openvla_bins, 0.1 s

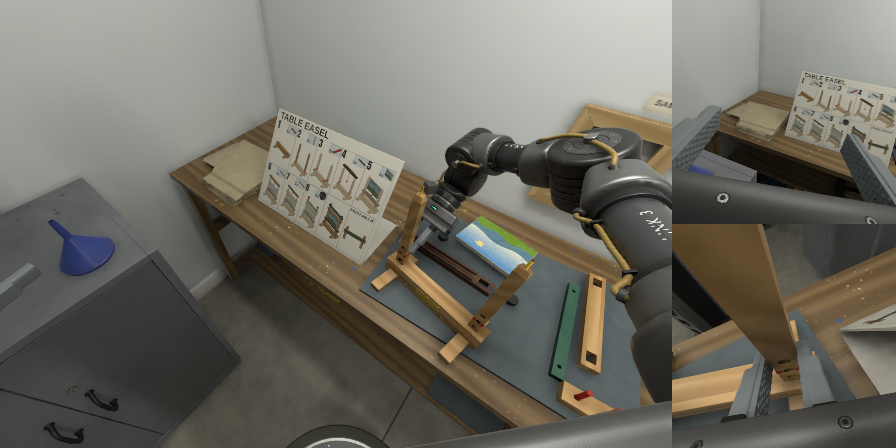R 180 50 720, -61 77 17, -61 -59 52, 23. L -464 48 386, 29 -67 69, 95 31 -10, 110. Base. Camera 697, 0 -67 -75

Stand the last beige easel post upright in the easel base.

128 128 127 128 128 128 1 128 128 128 128 128 128 255 128 128 128
